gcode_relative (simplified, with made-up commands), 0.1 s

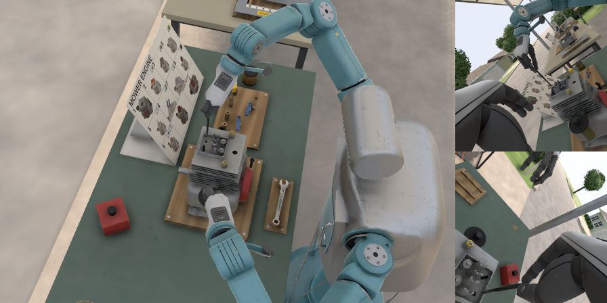R 545 -99 1126, 27 -5 -96, 31 95 4, 0, tips 15 38 124, 16 54 125, 7 45 63. L 479 211 1128, 13 -32 -94, -35 87 -34, 82, tips 15 2 125, 21 -96 126, 4 -96 125. Base. Camera 459 779 2169, 1 -59 -81, -99 -14 9

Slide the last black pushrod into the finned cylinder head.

T1 G91 G1 X0.0 Y-0.1 Z-7.7 A0.1 B0.1 C0.0 S0.0
